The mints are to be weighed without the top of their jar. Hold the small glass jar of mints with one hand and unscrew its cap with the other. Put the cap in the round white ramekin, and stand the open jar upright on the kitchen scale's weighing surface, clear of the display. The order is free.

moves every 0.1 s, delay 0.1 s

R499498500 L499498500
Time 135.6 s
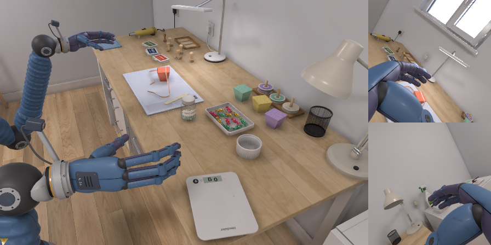C537 R482588352560520578580477444116t515473639i523611642m506611642r489611637e402688264 L421599522599513490490498400116t515527639i523389642m506389642r489389637e306699490

R499500504t500503501i500496500m500496500r500496500 L502499499501501501500t500497501i500504500m500504500r500504500
R499504511t500506502i500496501m500498500 L506500498504504502500t500494502i500507500m500507500r500507500
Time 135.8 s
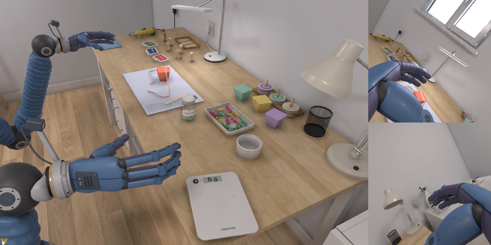C537 R482588352560520578580477444116t515473639i523611642m506611642r489611637e402688264 L421599522599514490490499401116t515527639i523389642m506389642r489389637e306699490

R500508520501500501500t500521506i499488502m500494500 L512501496507507504500t500491502i500510500m500510500r500510500
R500512528t500499500i500499500m500499500 L518502495509510506500t500490501i500510500m500510500r500510500
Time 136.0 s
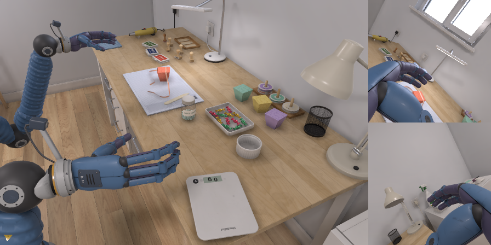C537 R482590355560520578580477444115t515478640i523607643m506608642r489608637e402689266 L423600521598516487486502401113t515522640i523395642m506395642r490394637e306698491

R500515534501500502500t500495499e499511528 L521503494510511508500t500492503i500511500m500511500r500510500
R500517538501500502500m500501500e498512531 L522503493511512508500t500491501i500510500m500511500r500510500
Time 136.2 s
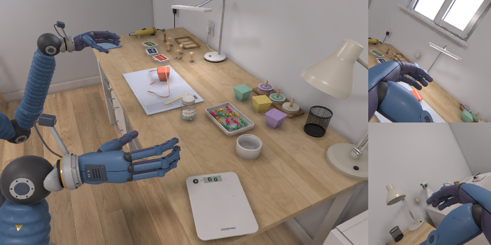C537 R483593362560520578580479444108t515482642i523603643m506606642r489608637e402691272 L428601520596522481478508403099t515515641i523402642m506401642r490401637e304695496

R501517540501500502500t500497499e497513534 L523503492512513508500t500488503i500504500m500503500r500505500
R501518540502500502500e495513534 L524503492512513508500t500474504i499513499m500506499r500505500
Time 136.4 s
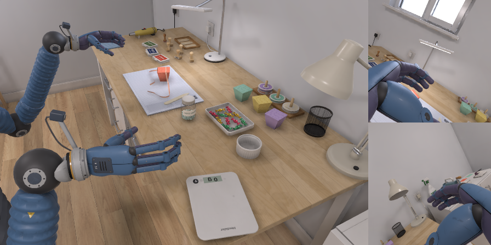C537 R483598370560520578580480444115t515477640i523606643m506607642r489608637e402693278 L433602518592530475469515406086t515510643i523408642m506409642r490407637e303690503

R501518539502500502500 L524503491512513509500t500508498i500502500m500502500r500502500
R501519539501500502500 L524502490512513509500t500511496i500501500m500503500r500503500
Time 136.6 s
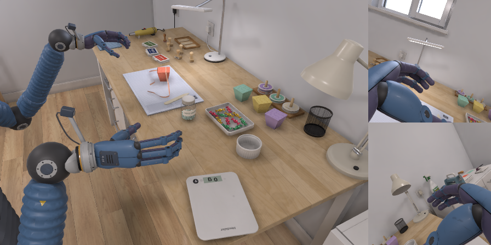C537 R483602379559520578580482443116t515476640i523606643m506607642r489608637e401696286 L438604516587538469459521411069t515496646i522415642m506410642r490409637e303685509

R501518539501499502500e492510532 L525501490512513508500t500513497
R501518538502499502500e492509530 L525502490512513508500t500495498
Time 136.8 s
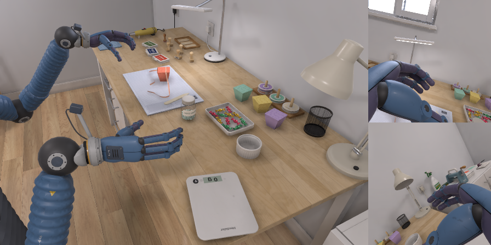C537 R484606388559520578581484443116t515476640i523606643m506607642r489608637e400699294 L443605514581547465449526418085t515512642i523412642m506411642r490411637e304679515

R501518538502500502500e491508530 L525502490512512508500
R501518539501500502500e490507531 L525502490512512508500
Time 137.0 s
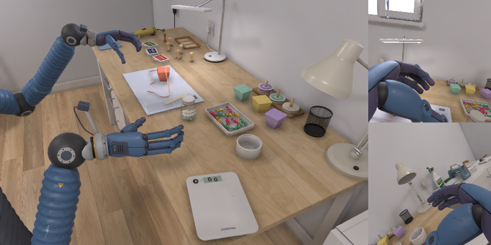C537 R484611397558520579581486443116t515476640i523606643m506607642r489608637e398700300 L448607512575555462440529425082t515509642i523412642m506412642r490411637e306673520

R501518539501500502500e490506530 L525501490512513508500t500492502i500505500m500503500
R501519538502500502500e494504524 L525502489512513509500t500476505i499515499m500508499
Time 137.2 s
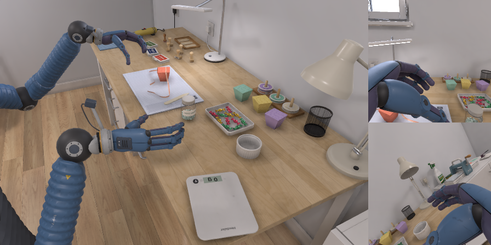C537 R485615406558520579581487443116t515476640i523606643m506607642r489608637e396702307 L453608510567563461432532434079t515506642i523412642m506412642r490411637e310667524

R501518538502500502500e506497511 L526503488512513509500t500501499i500499500m500499500
R502517538501500502500e511493508 L526502488512513508500t500508497m500497500
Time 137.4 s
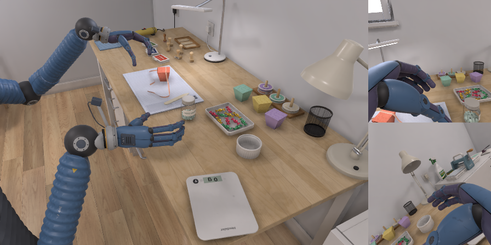C537 R485619414558520579581489443116t515476640i523606642m506607642r489608637e395703313 L459610508559570461424532444058t515492645i522422642m506417641r490411637e314661527

R502518538501500502500e515491505 L526502489511512508500
R500518539502499502500e514492508 L525502489511512508500t500504499
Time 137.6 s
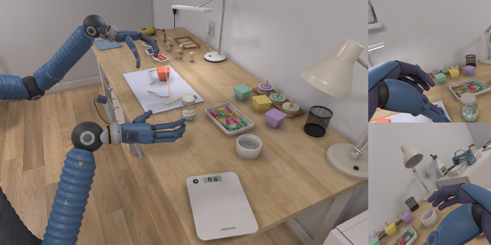C537 R486623423558520579581491443116t515476640i523606642m506607642r489608637e397701314 L464611505551577462417532454075t515503642i523414642m506413642r490411637e320656529

R501519538501499502500e516490508 L525503488512512508500
R502518538501500502500e515489511 L525502488512512508500
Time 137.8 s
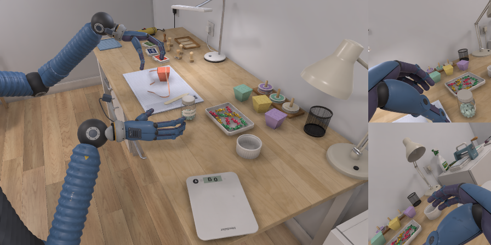C537 R486628432557520579582493443116t515476640i523606642m506607642r489608637e400700316 L469613503542583464411530465077t515504642i523413642m506412642r490411637e327651529

R502518538501500502500e518486510 L525502488512512508500
R502519538502499502500e516488513 L526503488512513508500
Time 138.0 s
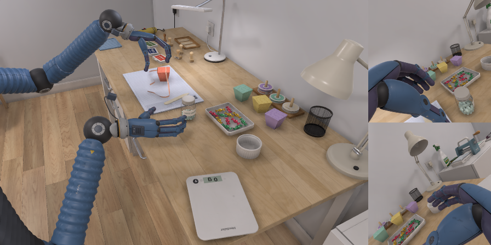C537 R487632440557520579582494442116t515476640i523606642m506607642r489608637e404697318 L474614501534589469407527476077t515505642i523412642m506412642r490411637e333646529

R504520537501499502500e518486512 L526504488512513508500
R504522537501500503500e512489518 L525503487512512508500
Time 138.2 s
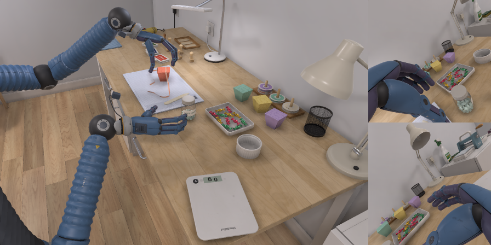C537 R487637449557520580582496443116t515476640i523606642m506607642r489608637e407694321 L480616499525593474403523488077t515505642i523412642m506412642r490411637e341640527

R506520535501500502500e502495524 L525502488512512508500
R506522535501500502500e495499527 L525503487512512508500
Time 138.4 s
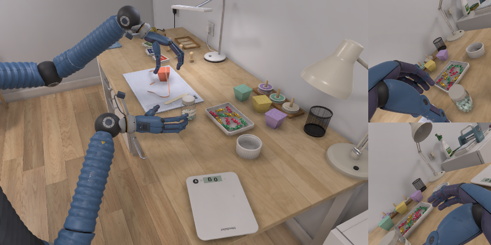C537 R489642457557520580582498442116t515476640i523606642m506607642r489608637e410692324 L485617497517597480401517499077t515505642i523412642m506412642r490411637e348635525

R507522532e496499525 L524503487511512507500
R508521527e497498521 L523503488511511507500
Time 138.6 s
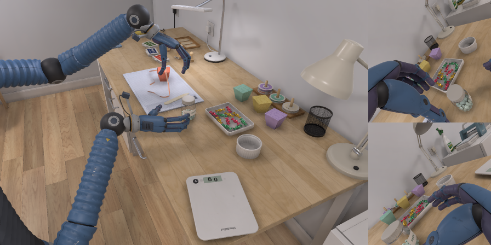C537 R491647465556521580582500443116t515476640i523606642m506607642r489608637e409692330 L490618495509599488401511509077t515505642i523412642m506412642r490411637e355630522

R508518521 L519503490510509506500
R507512514 L514500491507507504500
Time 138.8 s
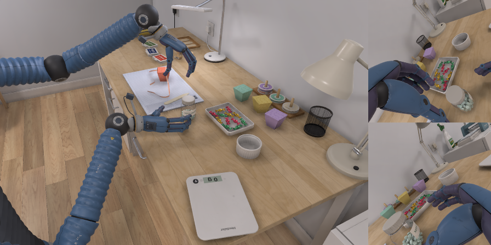C537 R493652471556521580582500442116t515476640i523606642m506607642r489608637e409691335 L495620493503600495402504518077t515505642i523412642m506412642r490411637e362625519

R503506507 L507499495504504502500
R501502502 L502499498
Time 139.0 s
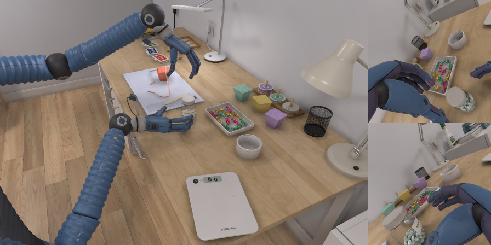C537 R494655473556521580582500443116t515476640i523606642m506607642r489608637e408691337 L497620492500600499403501523077t515505642i523412642m506412642r490411637e366622516

hold
hold
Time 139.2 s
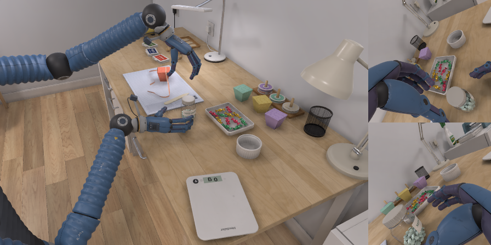C537 R494655474556521580582500443116t515476640i523606642m506607642r489608637e408691338 L497620492500600500403500523077t515505642i523412642m506412642r490411637e367621515

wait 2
R499497498
R499496498 L499497497
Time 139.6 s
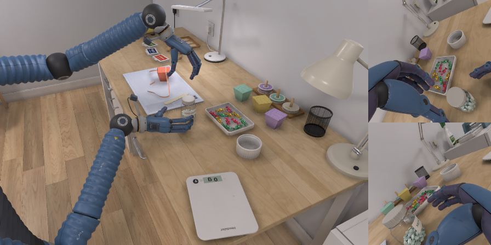C537 R494655474556521580582500442116t515476640i523606642m506607642r489608637e408691338 L497620492500600500403500523077t515505642i523412642m506412642r490411637e367621515

hold
R500497498 L500497498
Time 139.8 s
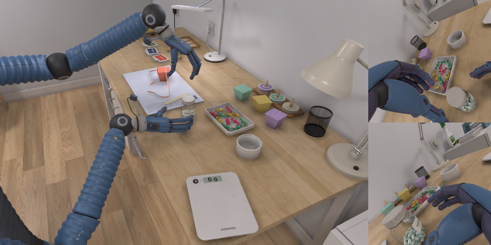C537 R494655474556521580582500443116t515476640i523606642m506607642r489608637e408691338 L497620492500600500403500523077t515505642i523412642m506412642r490411637e367621515

hold
hold
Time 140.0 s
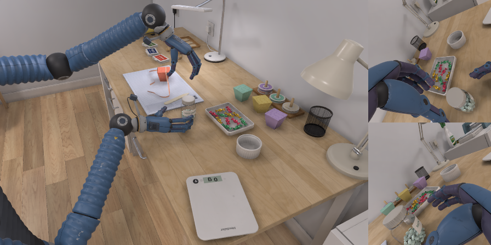C537 R494655473556521580582500443116t515476640i523606642m506607642r489608637e408691338 L497620491500600500403500523077t515505642i523412642m506412642r490411637e367621515

R503500505t500501501m500499500r500499500 L500499498500503500500
R508502512t500504501i500496500m500495500r500495500 L501500498500506500500
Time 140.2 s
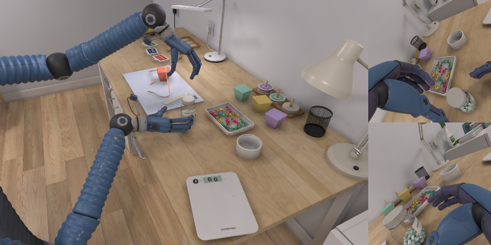C537 R494655473556521580582500443116t515476640i523606642m506607642r489608637e408691338 L497620491500600500403500523077t515505642i523412642m506412642r490411637e367621515

R513505520t500504501e506490518 L502502498500509500500
R515506524t500505501i500496500m500495500r500495500e507487522 L502503498500512500500
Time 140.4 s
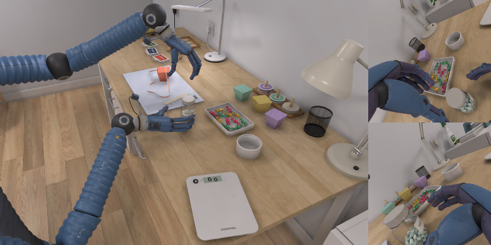C537 R496656476556521580582500443112t515478641i523605642m506605642r490606637e408690340 L498620491500600500404500527077t515505642i523412642m506412642r490411637e367621515

R516505527t500505500i500496500m500495500r500495500e505486526 L503503497500514500500
R515504528t500504500i500496500m500495500r500495500e504486528 L503503496500515500500
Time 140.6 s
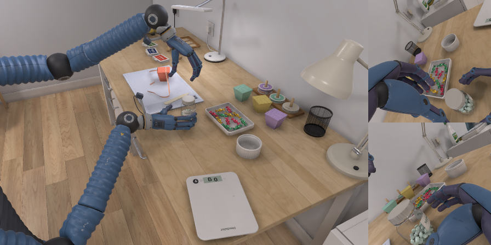C537 R500658482556521580582499442106t515481641i523602642m506602642r490602637e410687345 L498622491500600500406500535077t515505642i523412642m506412642r490411637e368621514

R512502525t500503500i500496500m500495500r500495500e503487526 L503504496500515500500
R509501520t500503502i500496500m500495500r500495500e502488522 L504504497500515500500
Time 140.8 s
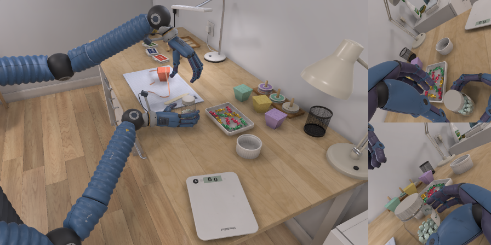C537 R503659488556521580582500443099t515485641i523600642m506598642r490599637e411684351 L499623490500600500411500546077t515505642i523412642m506412642r490411637e370621513

R507499515t500503502i500496500m500495500r500495500 L504503497501516500500
R504498511i500496500m500495500r500495500 L503504497501516500500
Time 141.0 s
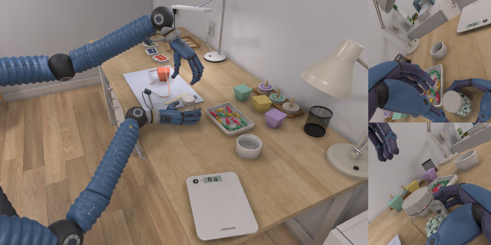C537 R505660493556521580582500442095t515486642i523597642m506595642r490596637e411682355 L500624490500600499417500555077t515505642i523412642m506412642r490411637e371621511

R502499505i500496500m500495500r500495500 L503506497500515500500
Rt500504499i500496500m500495500r500495500 L503505497500515500500
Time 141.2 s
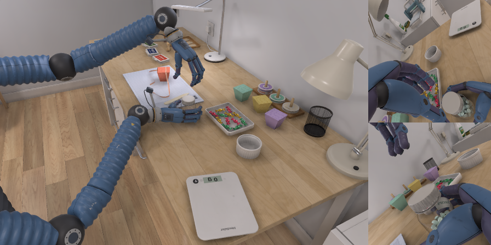C537 R506660496556521580582500443091t515488643i523595642m506592642r490593637e411681358 L501625490500600500424500565077t515505642i523412642m506412642r490411637e373619510

Rt500505498i500496500m500495500r500495500 L503504497500515500500
R499497499i500495500m500495500r500495500 L502504497500515500500
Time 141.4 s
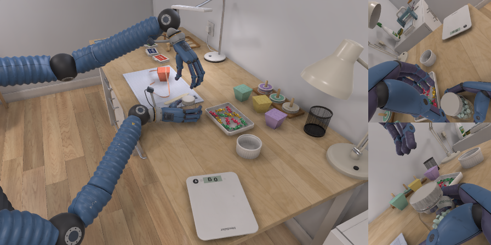C537 R507660496556521580582500443088t515488644i523592642m506589642r490589637e411680358 L502627489500600500432500574077t515505642i523412642m506412642r490411637e375619507

Rt500505499i500495500m500495500r500495500 L502504497500515500500
Rt500504500i500495500m500495500r500495500 L503504497500516500500
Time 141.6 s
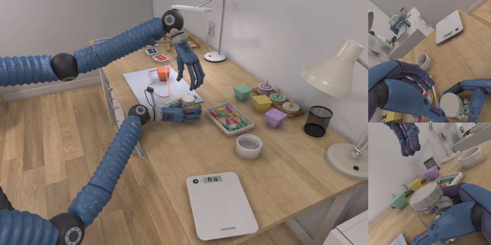C537 R507660496556521580582500443081t515492642i523589642m506586642r490586637e411680358 L502628489500600500441500581077t515505642i523412642m506412642r490411637e377618505

Rt499505501i500495500m500495500r500495500 L503505498500516500500
Rt500505501i500495500m500495500r500495500 L502505497501515500500
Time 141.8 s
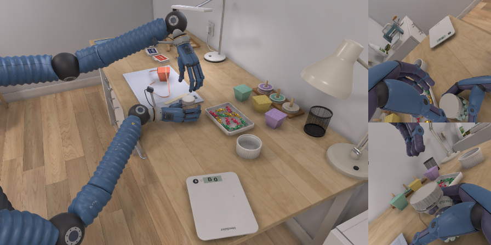C537 R507660496556521580582500442075t515494642i523586642m506582642r490583637e411680358 L503630489500600499451501587077t515505642i523412642m506412642r490411637e380616503

Rt500505501i500495500m500495500r500495500 L501505498501515500500
Rt500499500i500495500m500495500r500501500 L502504497500515500500
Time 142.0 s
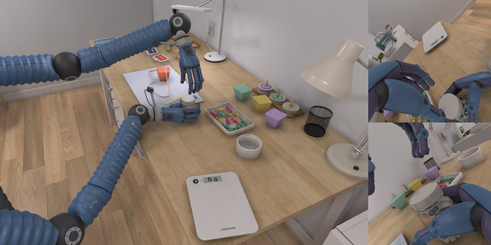C537 R507660496556521580582500442069t515497642i523583642m506579642r490580638e411680358 L504631489500600500462500592077t515505642i523412642m506412642r490411637e382614500

Ri501500500m500495500 L502505497500515500500
Ri500501500m500495500 L501505497500515500500
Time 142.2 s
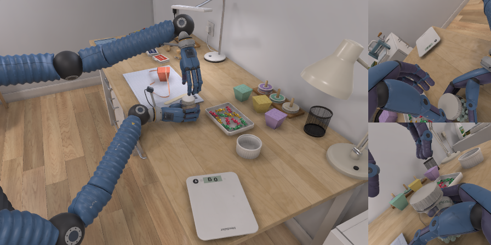C537 R507660496556521580582500442065t515498642i523580642m506576642r490580638e411680358 L504633488500600499473501596077t515505642i523412642m506412642r490411637e385612497

Rm500495500 L501505498501516500500
Rm500495500 L501505498501515500500
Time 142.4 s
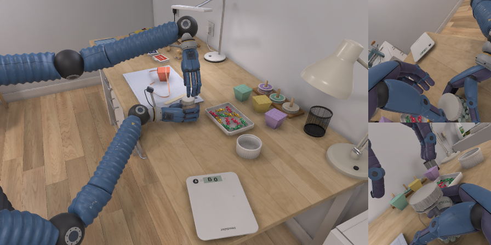C537 R507660496556521580582500442065t515496642i523581642m506573642r490581638e411680358 L505634488500600499484501599077t515505642i523412642m506412642r490411637e388609494

Rm500495500 L500504498500514500500
Rm500499500 L499504498500512500500
